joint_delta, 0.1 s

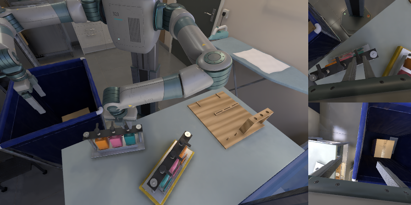R joints 85 57 -94 108 -95 83 -84, 566 -341 228, 0 0 -100, -70 -71 0, 128. L joints 88 34 -104 102 97 -78 -99, 541 143 193, -21 -5 -98, -25 97 0, 22. Torso joints 861. Base. Camera 865 381 789, -64 -20 -74, -30 95 1

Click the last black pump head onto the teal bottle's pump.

R501502500504500501502500 L503503502506500498505490 B500500500
